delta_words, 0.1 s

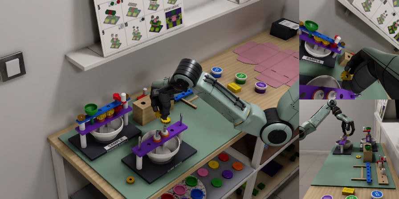R 62 828 1121, -1 100 3, -38 -3 93, 29, tips 20 28 149, 31 76 150, 8 76 150, -13 52 67. Base. Camera 1000, 1 57 82, 100 -3 0

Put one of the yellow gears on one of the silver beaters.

R right 4 up 16 near 23 ccw 9 close 14t501510498i499496499m500496499r500500500
